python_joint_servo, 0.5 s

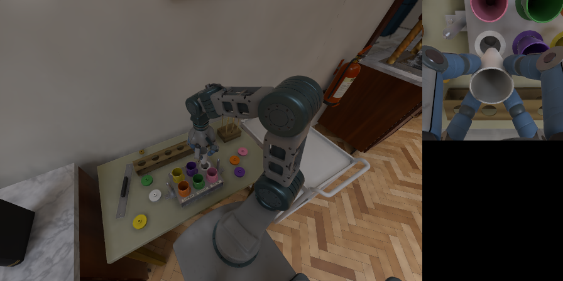R joints 76 -95 6 116 0 58 -26, 408 -59 169, 1 0 -100, 72 69 0, 38, tips 0 -31 157, 29 0 157, 0 27 158, -29 0 157. Torso joints 584. Base. Camera 6 124 753, 57 -32 -76, -49 -87 0
arm.servo_j([1.335, -1.657, 0.109, 2.024, 0.004, 1.005, -0.449])
arm.gripper.move(0.038)
arm.move_thumb(0.000, -0.031, 0.157)
arm.move_index(0.029, 0.000, 0.157)
arm.move_middle(0.000, 0.027, 0.158)
arm.move_ring(-0.029, 0.000, 0.157)
torso.move(0.584)
base.move(0.000, 0.000, 0.000)

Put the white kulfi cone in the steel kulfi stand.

arm.servo_j([1.347, -1.661, 0.116, 2.059, 0.003, 0.969, -0.455])
arm.gripper.move(0.024)
arm.move_thumb(0.000, -0.025, 0.155)
arm.move_index(0.021, 0.000, 0.154)
arm.move_middle(0.000, 0.017, 0.154)
arm.move_ring(-0.020, 0.000, 0.154)
